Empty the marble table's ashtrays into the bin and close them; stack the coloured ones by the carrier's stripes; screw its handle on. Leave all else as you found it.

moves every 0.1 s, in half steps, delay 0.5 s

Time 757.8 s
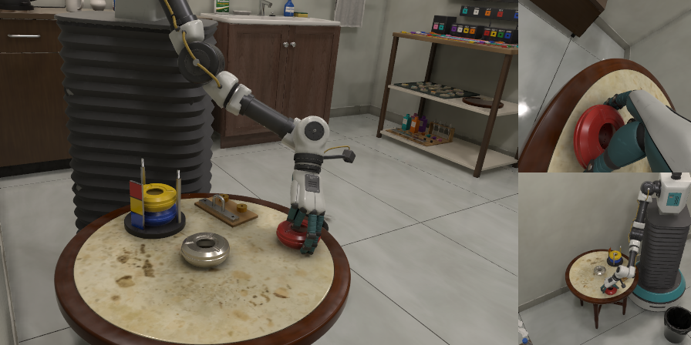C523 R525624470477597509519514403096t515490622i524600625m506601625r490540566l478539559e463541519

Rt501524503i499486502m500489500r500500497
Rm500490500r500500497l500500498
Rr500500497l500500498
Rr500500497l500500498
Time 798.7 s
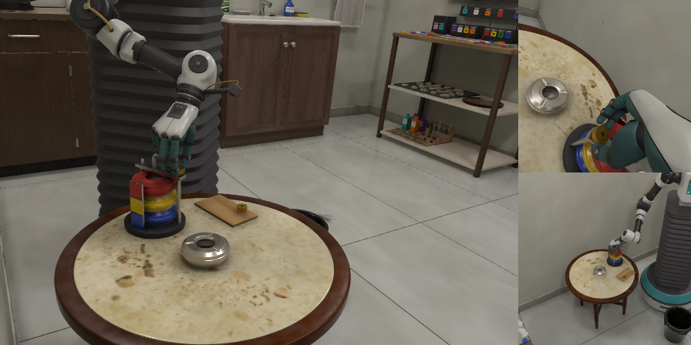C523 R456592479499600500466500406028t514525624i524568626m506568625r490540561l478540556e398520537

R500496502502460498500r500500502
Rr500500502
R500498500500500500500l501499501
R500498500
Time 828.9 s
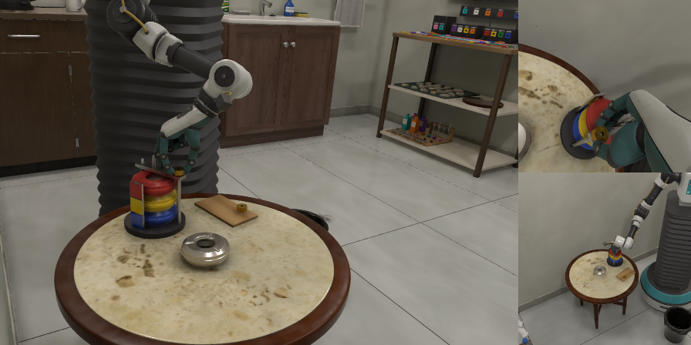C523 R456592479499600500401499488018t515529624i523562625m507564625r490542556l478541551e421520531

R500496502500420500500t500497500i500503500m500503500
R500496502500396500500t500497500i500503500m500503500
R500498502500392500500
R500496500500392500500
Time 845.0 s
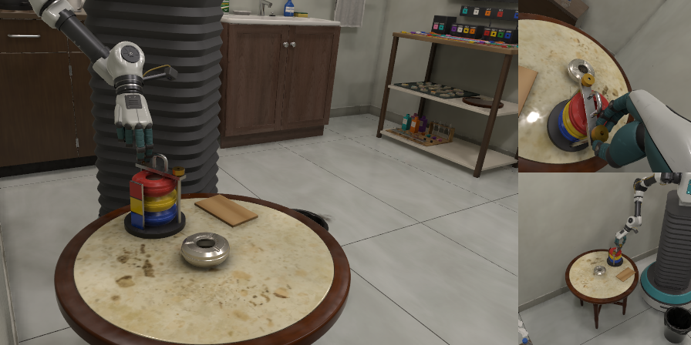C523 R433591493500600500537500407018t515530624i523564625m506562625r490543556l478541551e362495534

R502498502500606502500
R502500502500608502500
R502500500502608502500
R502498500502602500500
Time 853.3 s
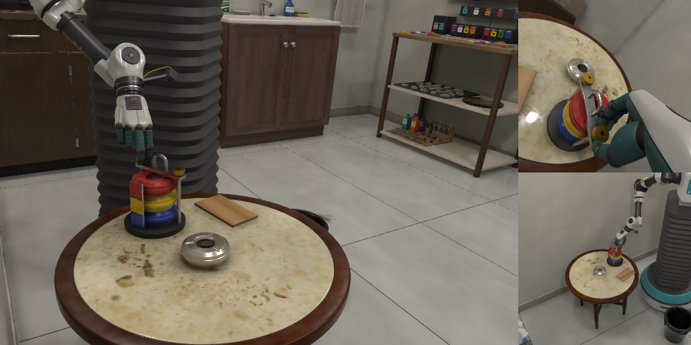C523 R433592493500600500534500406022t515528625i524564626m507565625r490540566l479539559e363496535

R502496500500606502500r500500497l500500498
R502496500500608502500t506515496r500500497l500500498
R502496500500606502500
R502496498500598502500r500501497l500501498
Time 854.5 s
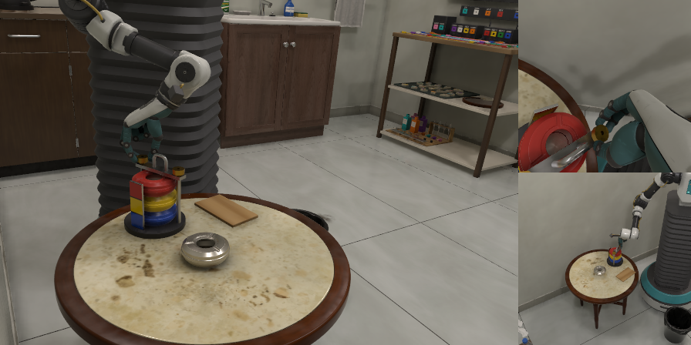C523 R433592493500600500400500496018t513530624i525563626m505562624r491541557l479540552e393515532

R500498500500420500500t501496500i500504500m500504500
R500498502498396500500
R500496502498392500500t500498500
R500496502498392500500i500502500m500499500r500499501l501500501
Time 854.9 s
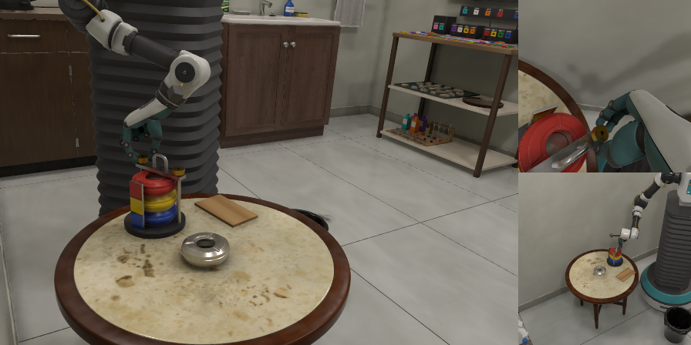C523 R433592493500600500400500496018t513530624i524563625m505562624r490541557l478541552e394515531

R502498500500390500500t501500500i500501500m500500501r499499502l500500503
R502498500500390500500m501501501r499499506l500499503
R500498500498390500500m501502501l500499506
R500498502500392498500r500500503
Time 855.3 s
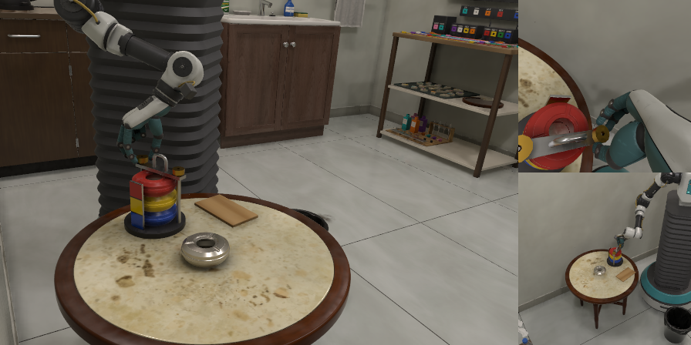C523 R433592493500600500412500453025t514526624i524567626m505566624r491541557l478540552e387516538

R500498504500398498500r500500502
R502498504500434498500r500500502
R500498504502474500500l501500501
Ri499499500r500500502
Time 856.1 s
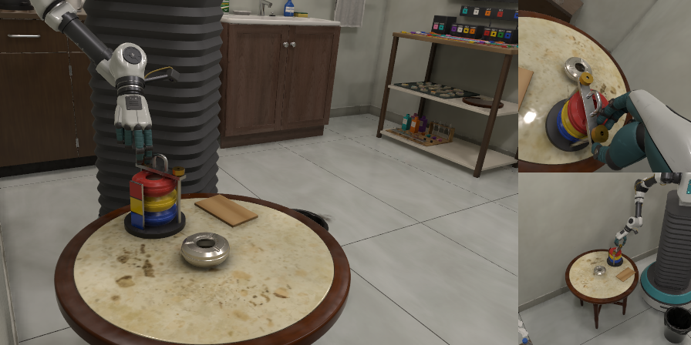C523 R432592493500600499535500406027t515525624i524569626m506567625r490540563l478539558e363496535

R502496500500502500500t500504500i500494500m500495500
Rt500499500i500497499m500499499
R502498502498526500500t501506498i499495498m500497498r500500499
R502498502498564500500t501512497i499493498m500494498r500500497l500500498
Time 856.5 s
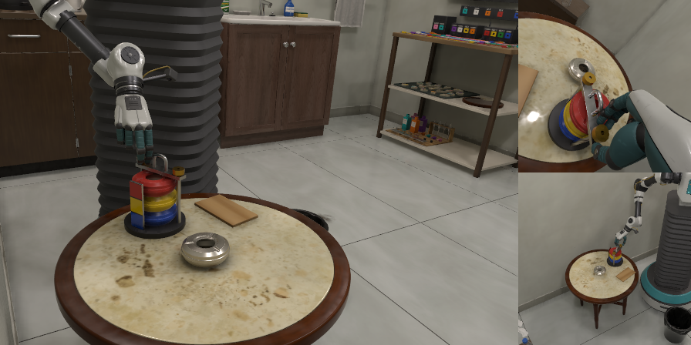C523 R432592493500600500537500407027t515526624i523568626m506567625r490540566l479539559e362495535

R502496502500594500500t502514496i499493498m500494498
R502496502500604500500t502512497i499494498m500495498r500500497l501500497
R502498502500606500500t502513497i499493498r500500497
R502498502500606502500t502514497i498493498m499494498l501501498
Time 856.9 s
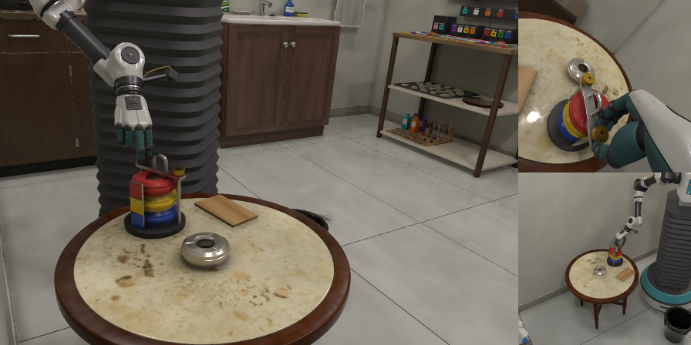C523 R432592493500600500535500406022t515527624i524564626m506564625r490540566l479539559e363495534

R502496500500608502500t503515496i498492498r500500497l500500498
R502496500500606502500l500500498
R500496500500606500500r500500497l500500498
R500496500500606500500
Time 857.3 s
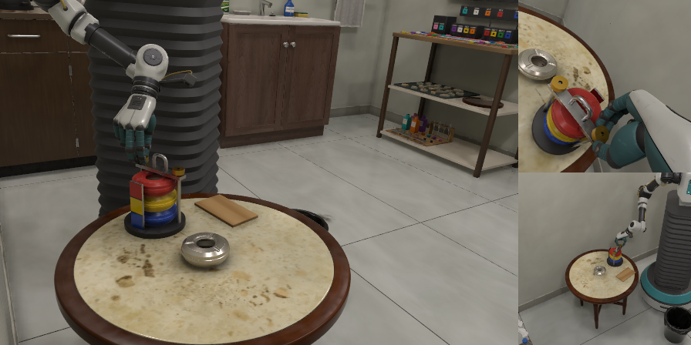C523 R433592493501600500471500404019t514529624i524563625m507563625r490540563l479539557e370507542

R500496500502584502500i498491497r500501498l500501498
R500496500502542502500
hold
R500496502500502500500r500501499l500501499
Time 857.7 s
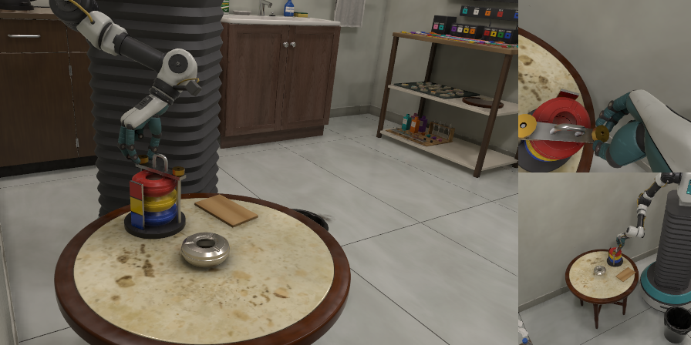C523 R433592493500600499413500451018t514530624i524563626m506563625r490540560l479540554e385516540

hold
hold
Rr499501499
hold
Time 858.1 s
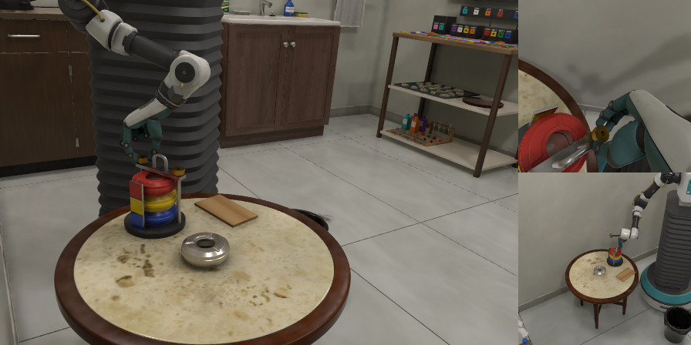C523 R433592493500600500400500495018t515530624i524563626m506563625r490540558l479541552e393515532

hold
R500496502r500502499
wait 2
R500496502500504500500t501507498i499496499m500497499r500499500
R500496502500500500500t500501500i500500501m500499500
R500496502500464500500t500498500i500502500m500502500
R500496502500420500500t500496500i500504500m500504500
R500496502498398500500
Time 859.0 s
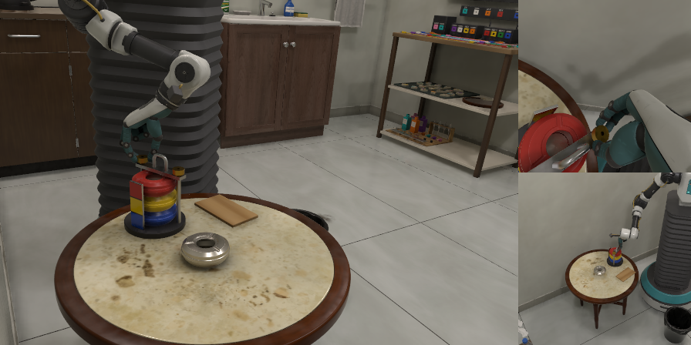C523 R433592493500600500400500496018t515530624i524563626m506563625r490543556l478541551e394515531

R500498502498392500500
R502498502498390500500t500501500i500502500m500502500r500499502l500499501
R502498500500388500500t500501500r500497503l500499503
R502496500500388500500r500499506l500499503
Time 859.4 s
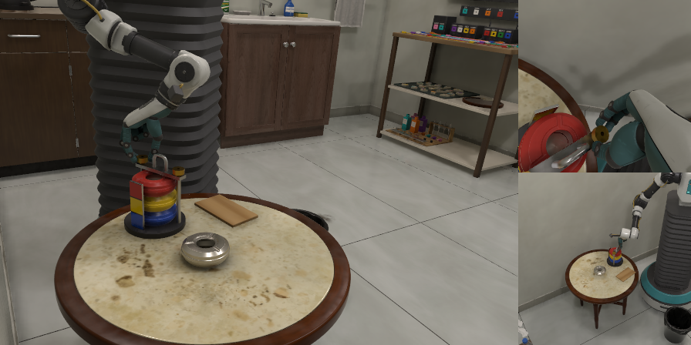C523 R433592493500600500401500488021t515528624i524564626m506563625r490542556l478541551e392515533

R502496500498388498500m501500500l501499505
R504496502500390498500r500500504
R502498504500398500500l500500503
R502498504500434500500r500500502l500500502
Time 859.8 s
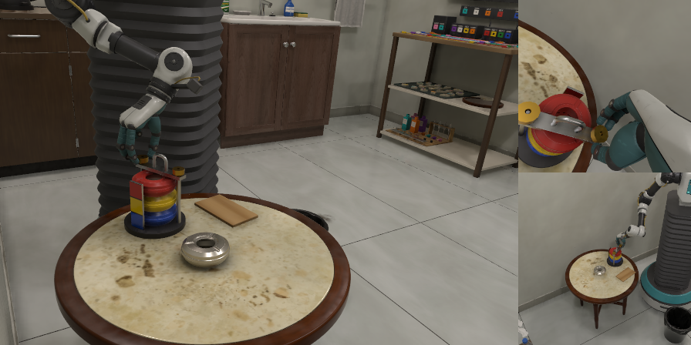C523 R432592493500600500435500424027t515525624i524568626m506567625r490542556l478541551e380514542

Ri500499499r500500502l500500502
Rr500500502
R502496500500500498500r500500502
R502496500
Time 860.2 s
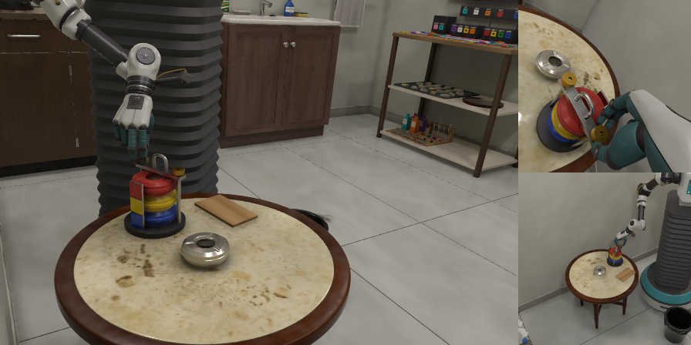C523 R432592493499600500508500400027t515526624i524569626m506568625r490540562l479540556e365501539

Rl500499501
Rt500505500i500496500m500495500
hold
R502498500500502500500m500495500
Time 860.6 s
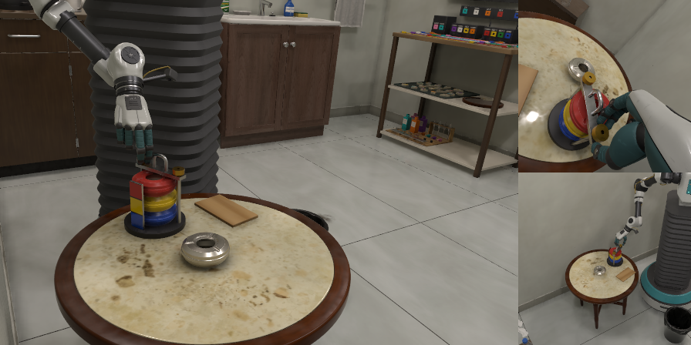C523 R432592493499600500536500407027t515526624i524568625m507568625r490540565l478540559e362495535

Rt500502499i499500500m500499499
R502498502500526500500t501508498i499498499m499497498r500500499l501501498
R502498502500564500500t501514496i499495498m499494497r500500497
R502498502500594500500t502516495i499493498m499493497l501501497
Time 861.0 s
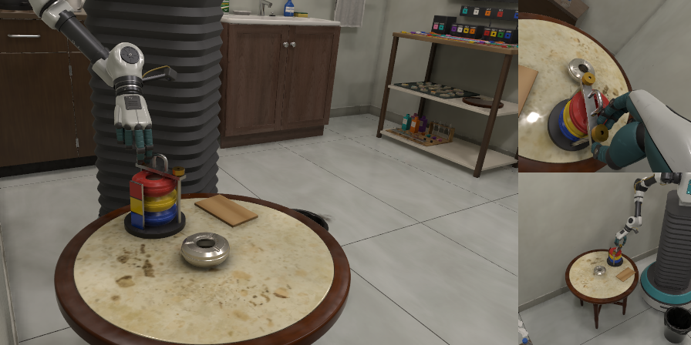C523 R432592493500600500537500407025t515526624i524567625m507567625r490540566l478539560e362495535

R502496502500604502500m500493498r500500497
R502496500500606502500t502515496r500500497l500500498
R502498500500606502500r500500497l500500498
R500496500500606502500r500500497l500500498
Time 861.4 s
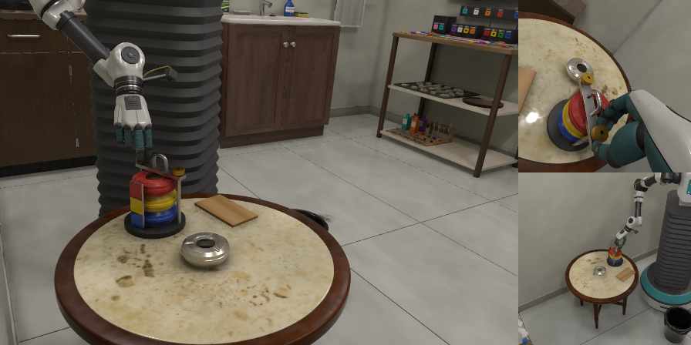C523 R432592493500600500530500405021t515528624i523565625m506565625r490540566l478539560e363496536

R500496500500606502500
R500498500500606502500r500501497l500501498
R500498500502606502500
R500496500502582502500
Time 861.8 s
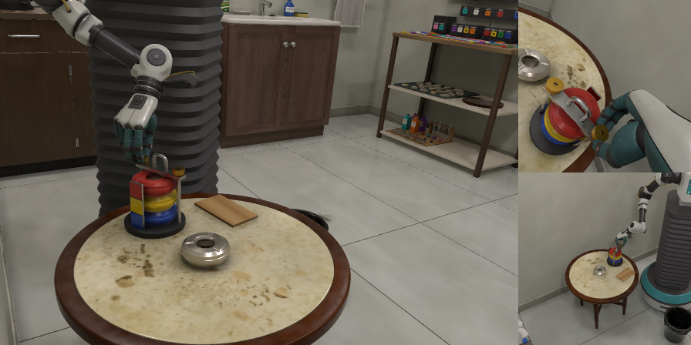C523 R433592493501600500462500408019t515530624i523564625m506564625r490540562l479540556e373510543

R498496500500544502500r499501498l500501498
R498496502t502512497i500496499m500494498
Rt502511497m500495498l500501498
Rt502513496r500502499
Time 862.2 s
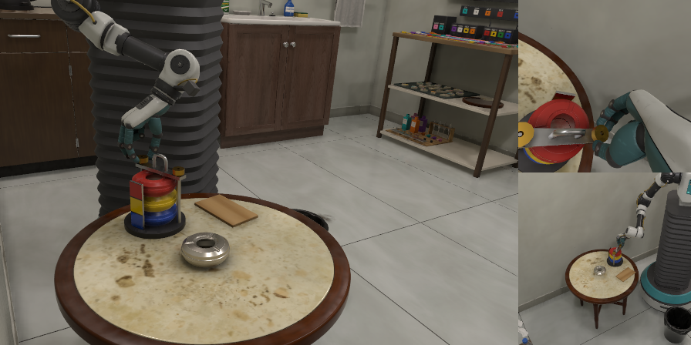C523 R433592493501600499409500459019t515530624i523564625m506564625r490540559l479540554e388516538

Rt501511497m500496498r500501500
R498496500500504500500t500504499i500499499m500499499
R498496500500500500500t500499500i500501500m500501500r500499500l500500501
R500498500500462500500t500497500i500503500m500503500r500499500
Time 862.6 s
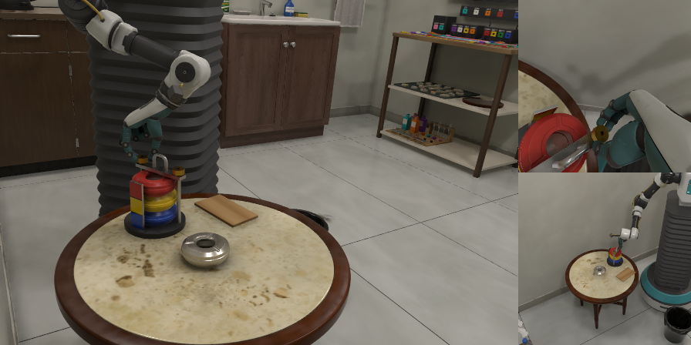C523 R433592493500600500400500496019t514529624i523564625m506564625r490541557l478542552e394515531

R500498502500420500500
R500498504500396500500i500501500
R500496502500390500500
R500496502500388500500i500501500m500501500r500499502l501498502
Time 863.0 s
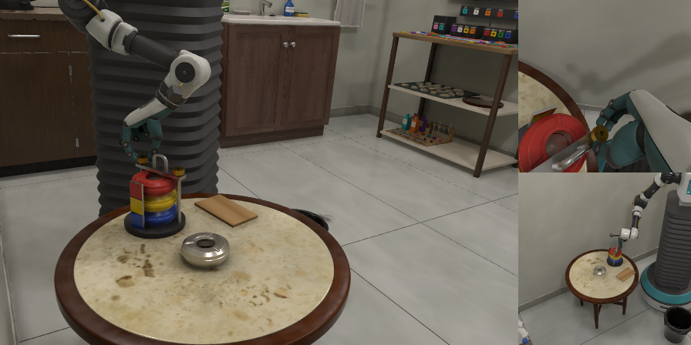C523 R433592493500600500400500498021t514528624i524564625m507564625r490542556l478542551e394515531

R502496500498390500500r500499506l500499503
R502498500498390498500
R502498502498390498500r500499504l500500503
R504496502500390500500r500500502
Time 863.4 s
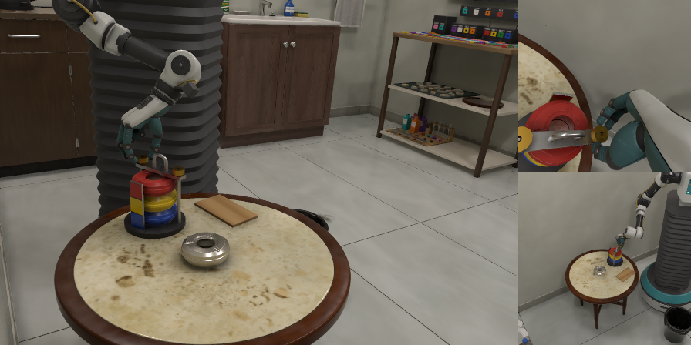C523 R433592493500600500416500445026t514526624i524566625m507567625r490541556l478542552e387516538

R504496504500398500500r500500502l501498504
R502496504500432500500t501500500r500500502
Rr500500502l501499503
Rr500500502
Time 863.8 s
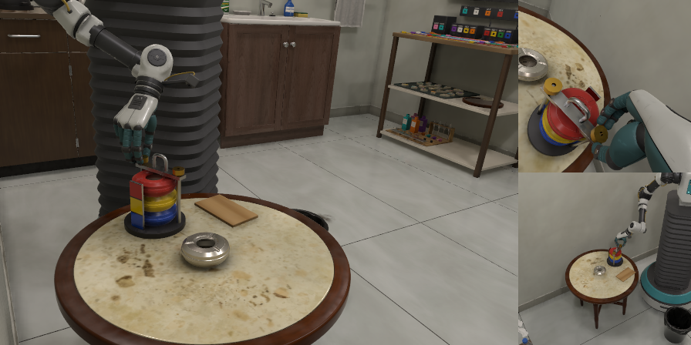C523 R432592493500600500470500405027t514526624i524567625m507568625r490540561l478541554e372508542

hold
hold
hold
R502498500
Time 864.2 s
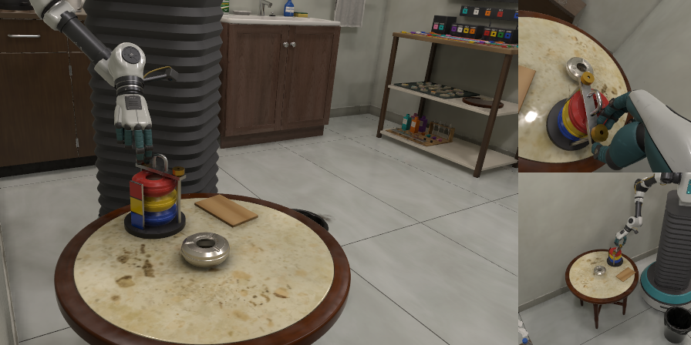C523 R432592493499600500536500407027t515526624i524567625m507568625r490540564l478539559e363495535

R504498500
hold
R504498500
hold
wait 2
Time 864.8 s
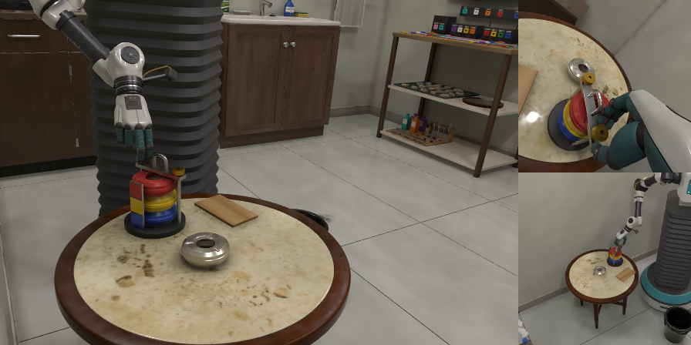C523 R432592493500600500537500407027t515526624i524567625m507568625r490540566l479539560e362495535

Rt500505500i500497500m500496500
hold
R502496502500502500500m500496500
R502496502500510500500t500499500i500497501m500495500
R502498500500544500500i500497501m499500500
R502498500500582500500t500505499i499500500m500498499
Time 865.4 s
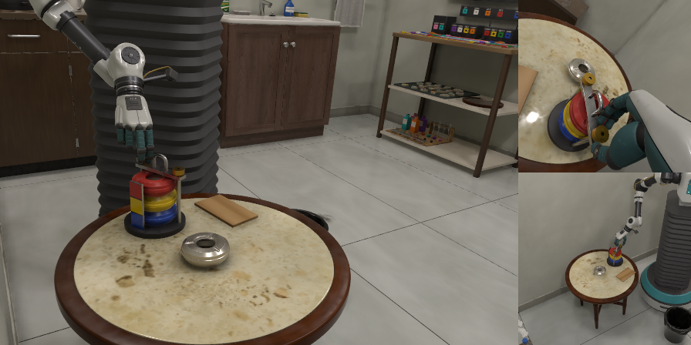C523 R433592493500600500537500407027t515526624i524567625m507568625r490540566l479539560e363495535

R502498502500602500500t501513497i499498498m500497498r500501498l500500498
R502498502500606500500t502518495i499496497m500493497r500500497
R502498502500606500500i499494498l501500497
R502498500500606502500m499492497r500500497
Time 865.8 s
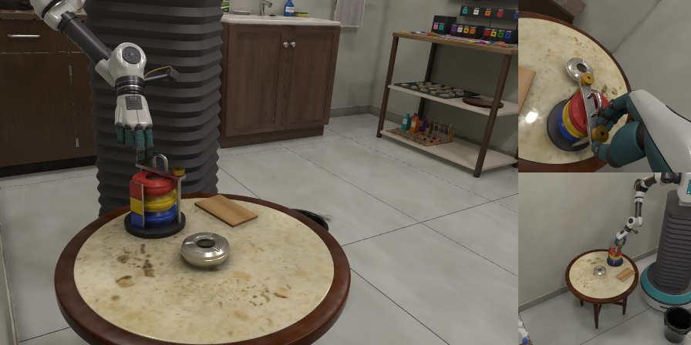C523 R433592493500600500531500405022t515527625i524564626m507564626r490540566l479539560e363496535

R502496500500606502500m499491497r500500497l501501497
R500496502500606502500
R500496502500606502500r500500497l500500498
R500496500502600502500l500500498
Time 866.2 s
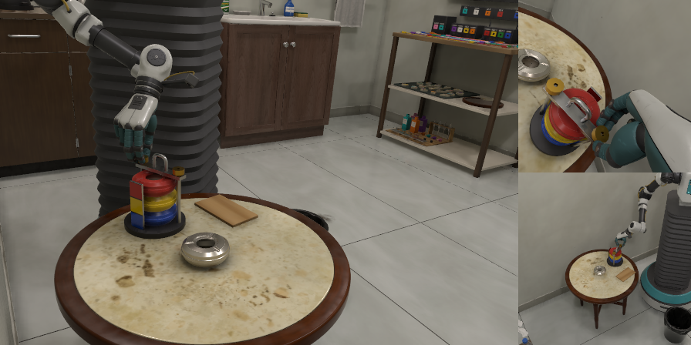C523 R433592493501600500462500408019t514529624i524563624m507564625r490540564l479539558e372508542

R502496500502564502500t502513497i499495499m500493497r500501497l500500498
R500496502500526500500t502515496m500492497l500501498
R500496502r500501498l500501498
R500496502500500500500t502510498i500496499m500494498
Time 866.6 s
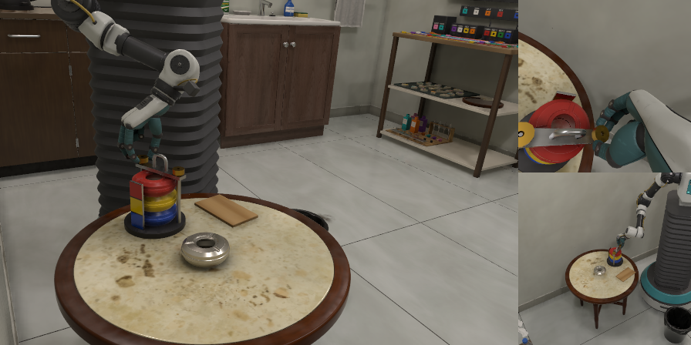C523 R433592493501600499409500459019t515530624i523564625m506564625r490540561l479540555e386516539

Rr499501499l500501499
R500496500500502500500t501505499i500498500m500497499r500501500
R500498500500506500500t500501500i499500500m500499500r500500501l500500501
R500498500500484500500t500498500i499502500m500502500
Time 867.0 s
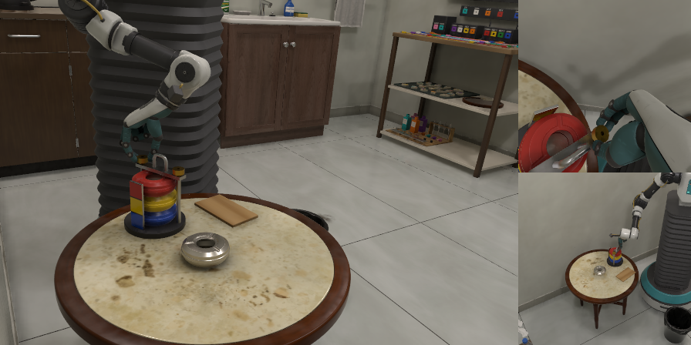C523 R433592493500600500400500496019t515530624i523564625m506564625r490541558l479540553e394515531

R502498502500440500500t500497500i500504500m500503500
R502498502500406500500i500503500
R500496502500394500500i500501500
R500496502498390500500m500501500r500499502l500499501
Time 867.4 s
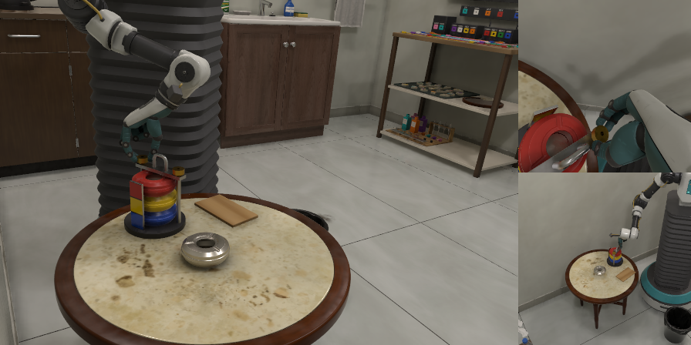C523 R433592493500600500400500497020t515529625i524564625m506564625r490542557l478542551e393515531

R500498502498388500500i500501500m500501500r500500503l501499504
R502498502498390500500r500499503l500500503
R502496500498390500500r500500502l500500503
R502496502500390500500r500500502
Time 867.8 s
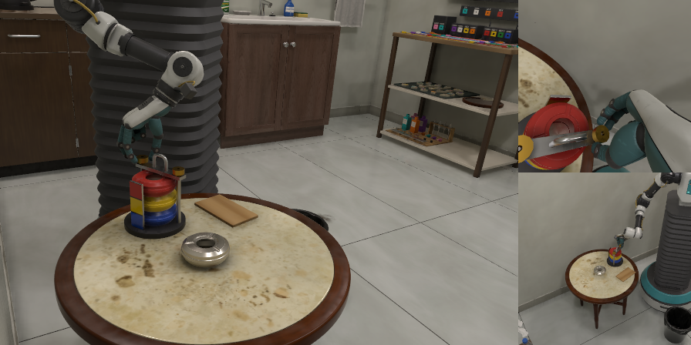C523 R433592493500600500411500454026t515526625i523567625m506567625r490541558l478541552e389516537

R502498502500390500500r500500502l500500502
R502498504500412498500
R500498504500454498500r500500502l500500502
Rr500500502
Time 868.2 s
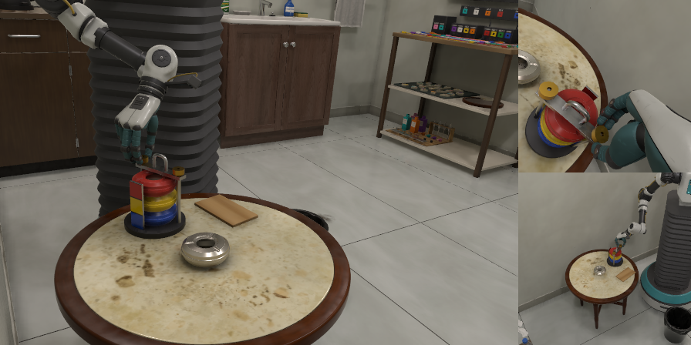C523 R433592493500600500460500408027t515526625i523568625m506568625r490541560l479540555e374510543

hold
Rr500500502l501499501
Rt500506500i500496500m500495500
hold
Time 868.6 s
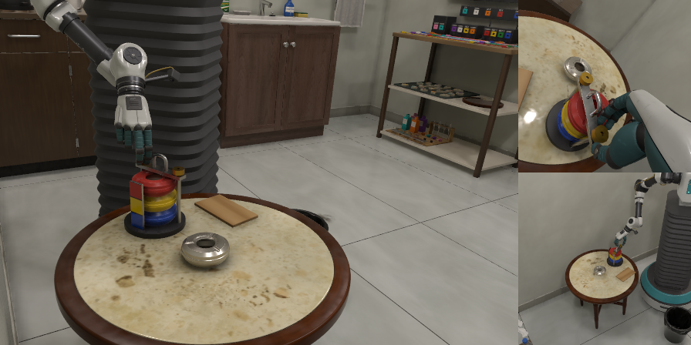C523 R433592493500600500535500406027t515526625i523568625m506568625r490540563l478540557e363496536

Rt500506500i500495500m500495500
R504496500500502500500t500500499i500495500m500499500
R504496500500510500500t501507498i500498499m500497498
R502498500500544500500t501514496i499496498m500494497r500500497l500500498
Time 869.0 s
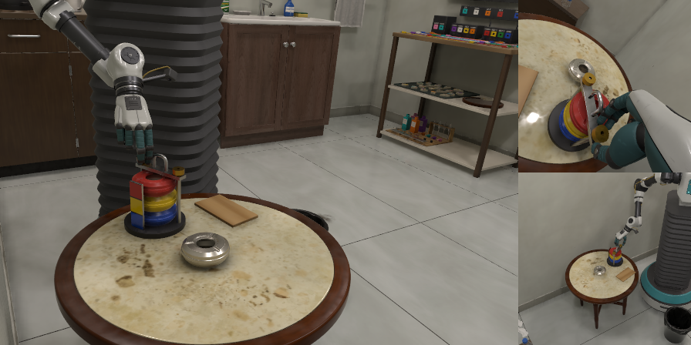C523 R433592493500600500537500407027t515526625i523568625m506568625r490540565l478540559e362495535

R502498500500582500500t502517495i499496498m500494497
R502496502500602500500t502516496i499497499m500496499l501500497
R504496502500606502500t503516496i499496499m500495499r500500497
R504496500500608502500t503517495i499495499m500494498l501501498
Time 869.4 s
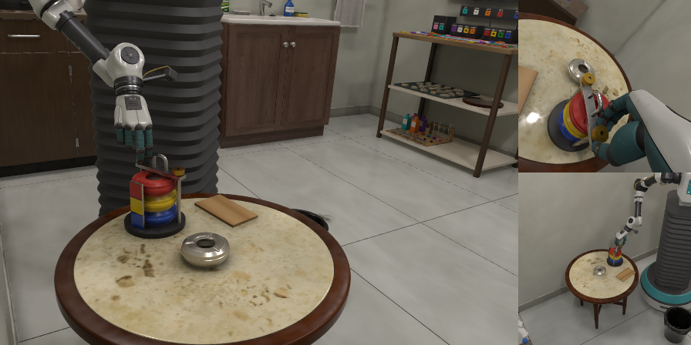C523 R433592493500600500536500407021t514527625i524564626m506564626r490540566l479539559e362495535

R502496500500606502500t503518495i499494498r499500497l500500498
R502498500500606502500r499500497l500500498
R502498500500606502500l500500498
R502496500500606502500r500501497l500501498
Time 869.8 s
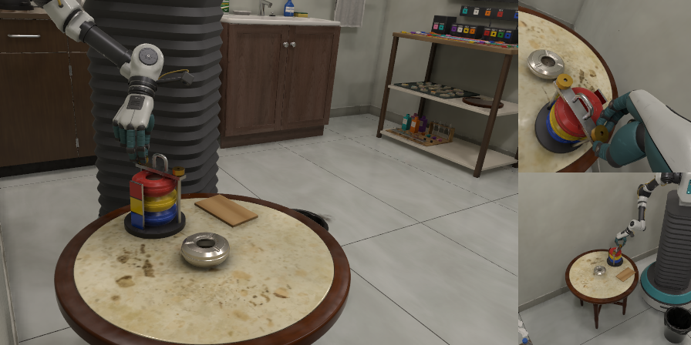C523 R432592493501600500480500402019t514529624i523564625m506563625r491540563l479539557e368505541

R502496498500600500500
R500496498500564502500t504517495m499493497l500501498
R500496500502526502500
Rr500501499
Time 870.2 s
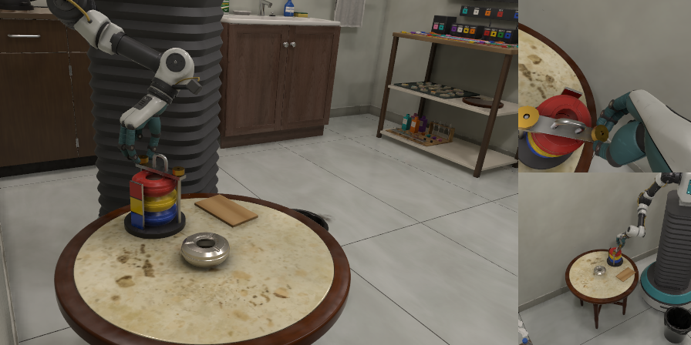C523 R433592493501600500418500443019t514530624i523564625m507563625r490540560l479540554e383515541

hold
hold
R500496500498504500500t501508498i500496499m500497499
R500496500498502500500t499500500i501500500m500500501r500499500
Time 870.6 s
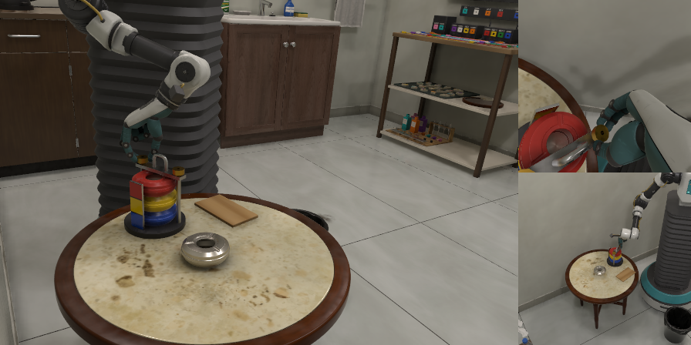C523 R433592493500600500400500495019t514530624i523564625m506563625r490541557l478541552e393515532

R500496500500464500500t500498500i500502500m500502500
R500498500500420500500t500497500i500504500m500504500
R500498502500396500500m500503499
R500496502500392500500i500501500
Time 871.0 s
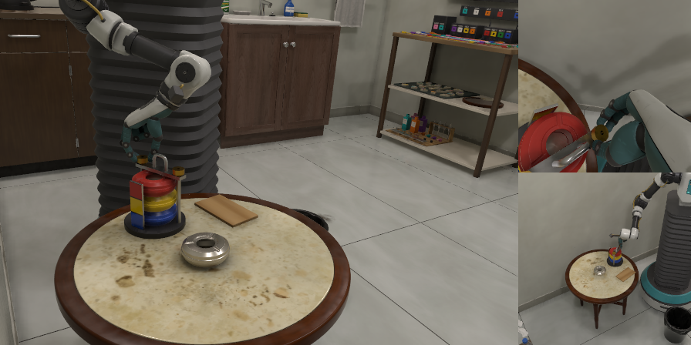C523 R433592493500600500400500496019t515530624i523564625m506563625r490542557l478541552e394515532

R500496502498392500500t500498500i500499500r500500502l500499502
R500498502498390500500r500500503l501498502
R502498502500390500500r500500503
R502498502500392498500t501500500r500500504l501499502
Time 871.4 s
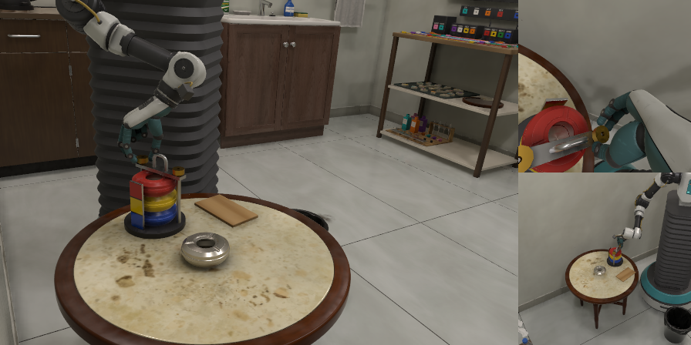C523 R433592493500600500408500462024t514527625i524567625m506566625r490541557l478541552e390516535

R502498502500390498500i500501501m501501501r500500504l500501504
R502498504500398498500r500500504l500501504
R502498504500432500500i500501500r500500504l500500503
Rr500500502l500499502
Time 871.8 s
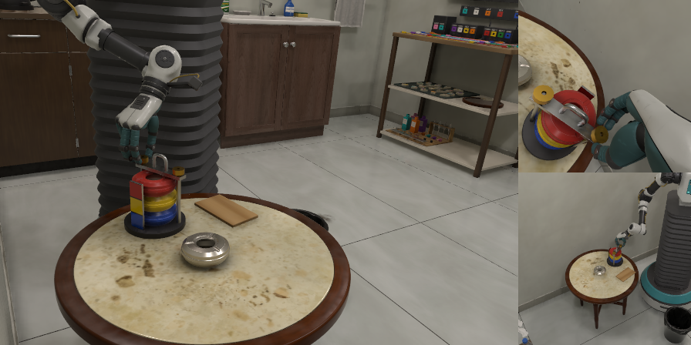C523 R433592493499600500452500412027t514525625i524567625m506567625r490541558l478540553e376512543

Rr500500502
Rl500500501
hold
Rt500506500i500496501m500494500l500500501
